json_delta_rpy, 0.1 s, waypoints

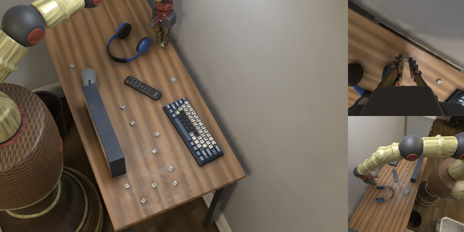R 636 502 55, 1 1 -100, 74 -67 0, 15. Base. Camera 456 -691 1401, 11 51 -85, 99 -13 5

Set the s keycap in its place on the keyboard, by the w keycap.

{"arm": {"position": {"x": 15.5, "y": -113.0, "z": 10.0}, "rotation": {"roll": -0.4, "pitch": 0.0, "yaw": -36.5}}, "base": {"forward": 0.8, "left": 1.2, "turn_left": 0.0}}
